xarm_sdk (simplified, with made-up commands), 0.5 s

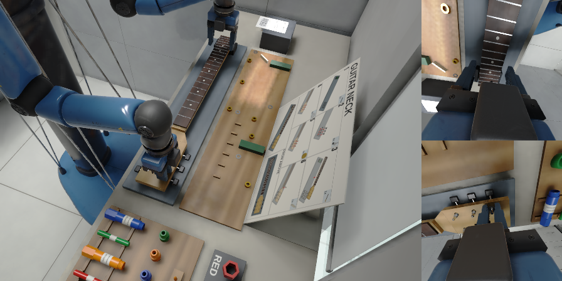R 412 -215 55, 0 0 -100, -1 -100 0, 15. L 392 320 81, 0 0 -100, -100 1 0, 68. Base. Camera 631 -537 742, -16 55 -82, 94 33 3
right.set_servo_cartesian([412.5, -214.8, 54.8, 180.0, 0.0, -0.7])
right.set_gripper_position(137)
left.set_servo_cartesian([392.4, 320.2, 80.7, -180.0, 0.1, -90.5])
left.set_gripper_position(614)
base.move(0.0, 0.0, 0.0)

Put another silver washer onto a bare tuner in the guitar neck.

right.set_servo_cartesian([412.6, -214.8, 54.0, 180.0, -0.1, -0.7])
right.set_gripper_position(273)
